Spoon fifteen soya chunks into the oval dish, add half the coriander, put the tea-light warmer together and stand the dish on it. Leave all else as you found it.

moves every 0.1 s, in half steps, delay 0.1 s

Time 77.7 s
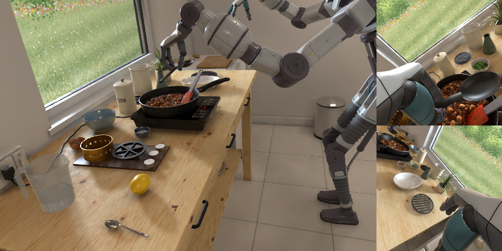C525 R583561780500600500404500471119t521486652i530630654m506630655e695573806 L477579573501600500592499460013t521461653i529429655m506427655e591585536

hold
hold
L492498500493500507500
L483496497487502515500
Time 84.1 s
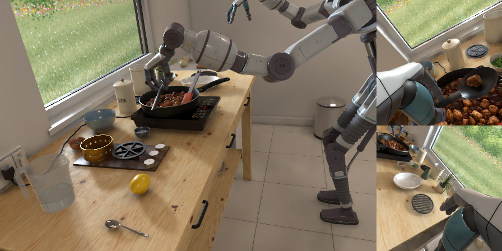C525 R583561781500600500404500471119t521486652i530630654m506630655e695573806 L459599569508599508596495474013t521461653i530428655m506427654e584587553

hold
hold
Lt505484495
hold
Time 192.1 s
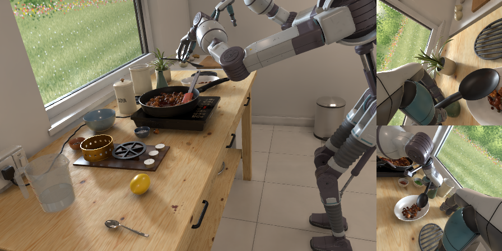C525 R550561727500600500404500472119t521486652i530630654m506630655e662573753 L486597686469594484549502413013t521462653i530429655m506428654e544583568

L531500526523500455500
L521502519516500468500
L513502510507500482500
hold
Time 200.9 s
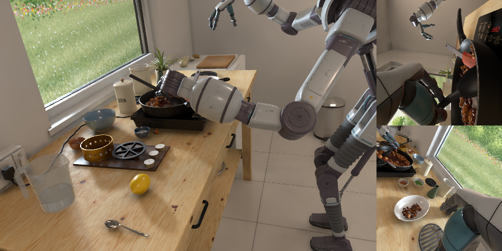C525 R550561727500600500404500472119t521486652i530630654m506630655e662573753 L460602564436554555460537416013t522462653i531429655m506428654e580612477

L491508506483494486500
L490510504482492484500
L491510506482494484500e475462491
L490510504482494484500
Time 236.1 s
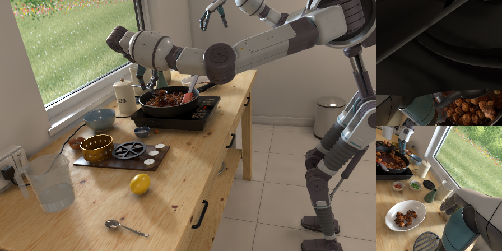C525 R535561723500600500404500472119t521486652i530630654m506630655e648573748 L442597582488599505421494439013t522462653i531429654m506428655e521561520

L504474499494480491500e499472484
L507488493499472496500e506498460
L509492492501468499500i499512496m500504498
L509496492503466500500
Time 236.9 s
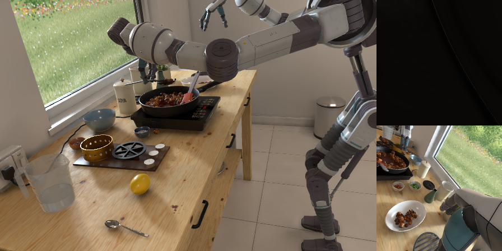C525 R535561723500600500404500472119t521486652i530630654m506630655e648573748 L445591580493600499451496413013t522462653i530429655m506428654e524563504

L510496493503466500500
L509496492503466500500
L509496494503468500500
L509496494504468499500
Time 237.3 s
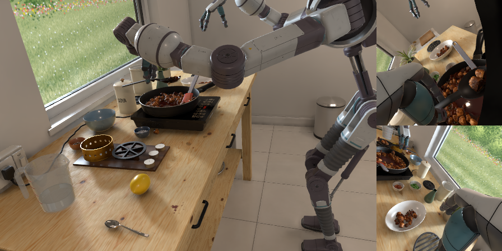C525 R535560723500600500404500472119t521486652i530630654m506630655e648573748 L447591578494600499474497404013t522462653i530429655m506428654e528567495

L509496494503466500500
L509496494503466500500
L510496493501468499500
L509494494503468500500
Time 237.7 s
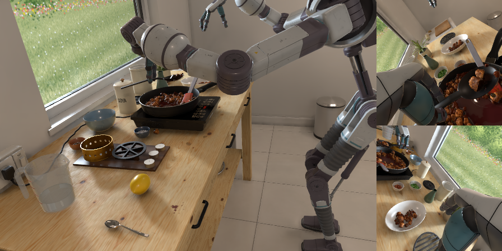C525 R535561723500600500404500472119t521486652i530630654m506630655e648573748 L449590577494600499498499400013t522462653i530429655m506428654e532569487

L509496494503468500500
L509496494503468500500
L506496494501472499500
L506498497501480499500
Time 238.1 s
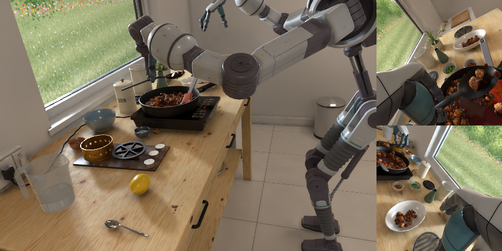C525 R535561723500600500404500472119t521486652i530630654m506630655e648573748 L450589576495600499521500402013t522462653i530429655m506428654e536570481

L504500499503490500500
hold
L500500500
hold
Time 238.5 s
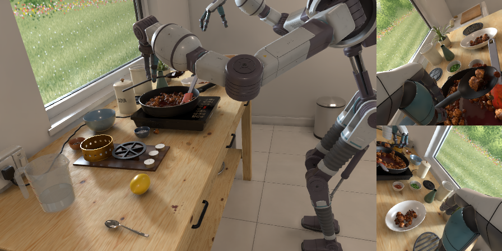C525 R535561723500600500404500472119t521486652i530630654m506630655e648573748 L451589576495600500528501404013t522462653i530429655m506428654e537571479

hold
hold
hold
hold
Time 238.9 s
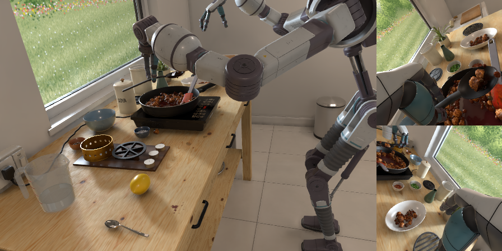C525 R535561723500600500404500472119t521486652i530630654m506630655e648573748 L451589576495600500528501404013t522462653i530429655m506428654e537571479

hold
hold
hold
hold
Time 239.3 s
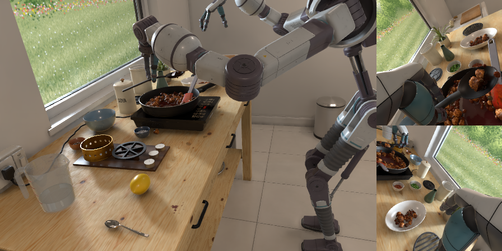C525 R535561723500600500404500472119t521486652i530630654m506630655e648573748 L451589576495600500528501404013t522462653i530429655m506428654e537571479

hold
hold
hold
hold
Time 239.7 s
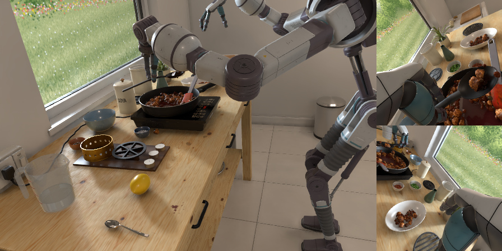C525 R535561723500600500404500472119t521486652i530630654m506630655e648573748 L451589576495600500528501404013t522462653i530429655m506428654e537571479

hold
hold
hold
hold
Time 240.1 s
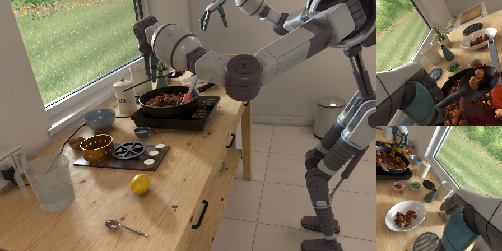C525 R535561723500600500404500472119t521486652i530630654m506630655e648573748 L451589576495600500528501404013t522462653i530429655m506428654e537571479

hold
hold
hold
L497500506500508503500
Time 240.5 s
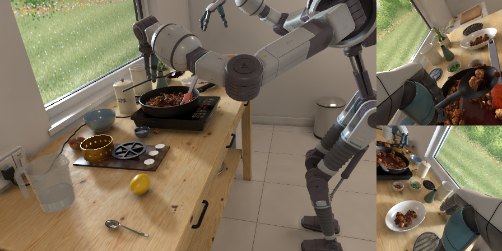C525 R535561723500600500404500472119t521486652i530630654m506630655e648573748 L451589576495600500528501404013t522462653i530429655m506428654e537571479

L496500513501518507500
L493500518504528510500
L491500522505532514500
L490500524505536514500
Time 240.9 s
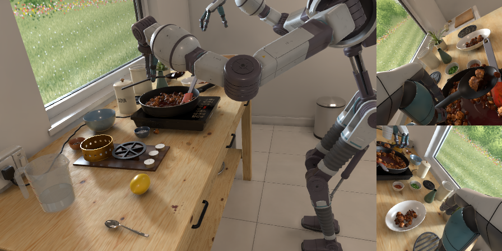C525 R535561723500600500404500472119t521486652i530630654m506630655e648573748 L450589579490599503513504401013t522462653i530429655m506428654e535572483

L491498525505538514500
L490498524505538514500
L488500525507536516500
L488500525505536517500
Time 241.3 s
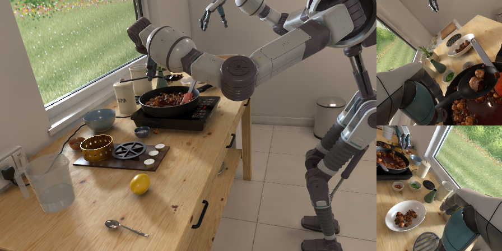C525 R535561723500600500404500472119t521486652i530630654m506630655e648573748 L447589584481597511485508401013t522462653i530429655m506428654e532574489

L490500524505536517500
L491498520507536516500
L494496514511532517500
L498494507517528517500
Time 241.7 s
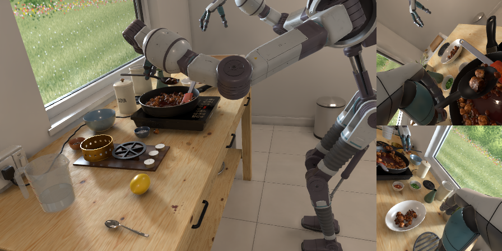C525 R535561723500600500404500472119t521486652i530630654m506630655e648573748 L445588589473594522459510409013t522462653i530429655m506428654e531575495

L501492499521524519500e510518487
L504492493525522520500e516524479
L506490489528520520500
L506490489531520520500
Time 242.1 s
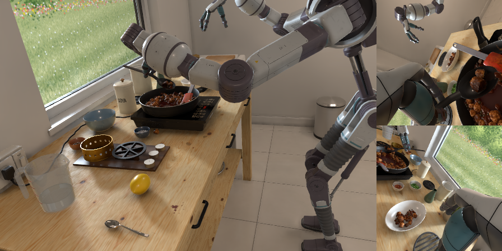C525 R535561723500600500404500472119t521486652i530630654m506630655e648573748 L445586590466584542442517420013t522462653i530429655m506428654e534580491

L506490492531520520500
L506494494531520520500
L504492493529518519500
L506492492529518519500
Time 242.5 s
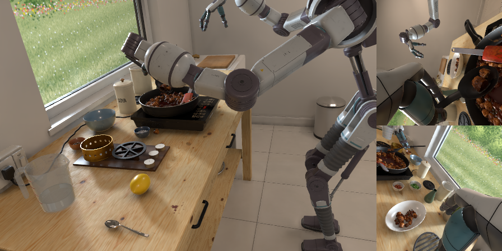C525 R535561723500600500404500472119t521486652i530630654m506630655e648573748 L446583589462566564429523434013t522462653i530429655m506428654e538588490

L503494492528518520500
L501510496522514514500
L500526500513510507500
L497536503503504500500
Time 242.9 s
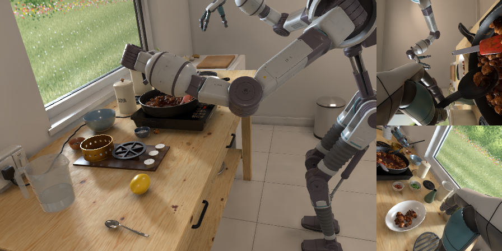C525 R535560723500600500404500472119t521486652i530630654m506630655e648573748 L447583588463549579419525447013t522462653i530429655m506428654e540594493

L494542506496500496500e500502506
L496546507493500493500e497500506
L494544506492500491500e497500508
L494544503493498493500t503483495e498504510
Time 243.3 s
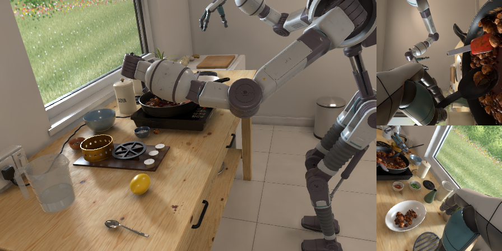C525 R535561723500600500404500472119t521486652i530630654m506630655e648573748 L446592589466552578419526447013t522462653i530429655m506428654e539594494

L496536499494498494500e501504504
L504526485500498497500e511510489
L512514469504498501500e520516472
L513504459507496504500
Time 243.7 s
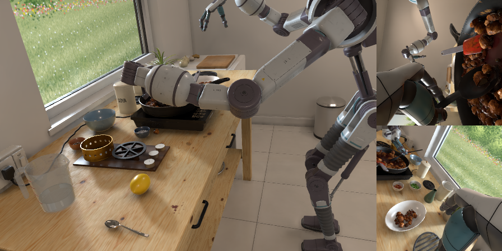C525 R535561723500600500404500472119t521486652i530630654m506630655e648573748 L446599588466554577421528446013t522462653i530429655m506428654e541596492

L515502458504498504500
L515504461501498501500
L513504462499498501500
L512506461497498500500
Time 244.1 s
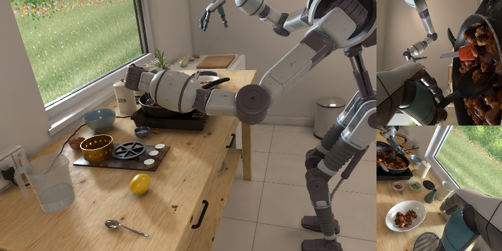C525 R535560723500600500404500472119t521486652i530630654m506630655e648573748 L449600579463552577421528445013t522462653i530429655m506428654e546598485

L513504459
L513502459499498499500
L512504463497496500500
L505508479490496498500
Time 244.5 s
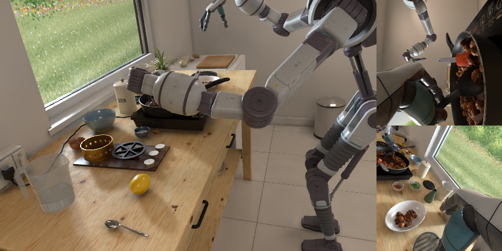C525 R535561723500600500404500472119t521486652i530630654m506630655e648573748 L451600571462553576423527443013t522461653i530429655m506428654e550599479

L500508494485496496500e496480484
L496510507480494494500
L494512511477492494500
L493512510475492494500
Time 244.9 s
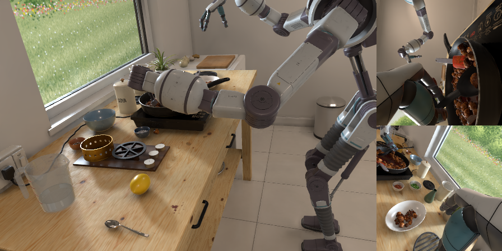C525 R535561723500600500404500472119t521486652i530630654m506630655e648573748 L451603570461563568426522437013t522461653i530429655m506428654e549595477

L494510508476494493500
L494510508477494494500
L496510510476494495500
L496508510475494494500
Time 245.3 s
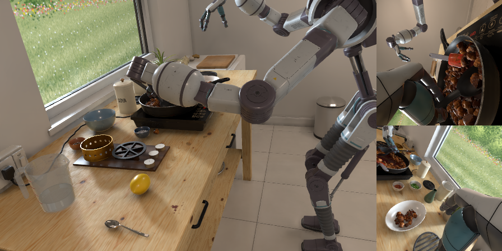C525 R535561723500600500404500472119t521486652i530630654m506630655e648573748 L450606571461575554430514430013t522461653i530428655m506428654e545590478

L496506507473494493500
L496508507472494494500
L497508506472494494500
L496508507472494494500t501483495i499514495m500502499
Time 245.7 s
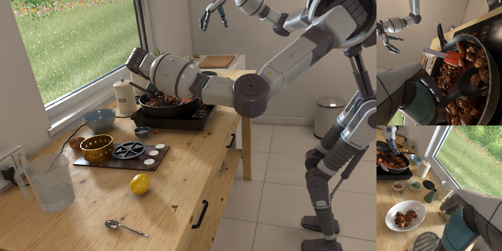C525 R535561723500600500404500472119t521486652i530630654m506630655e648573748 L449608572463585536434503425013t523461653i530428655m506428654e541585482

L496504507472496494500
L494494514475496491500
L491484520475498488500
L490476524476498487500
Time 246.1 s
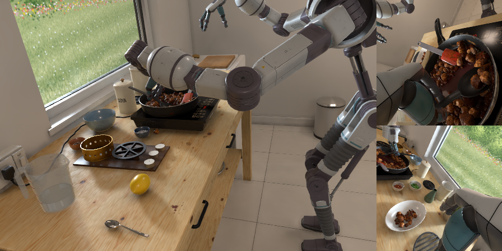C525 R535561723500600500404500472119t521486652i530630654m506630655e648573748 L448609573467593518436493423013t522461653i530428655m506428654e534579489

L490472527479498484500
L488470528480498480500
L485468528483500480500
L487468527488496481500e468452565
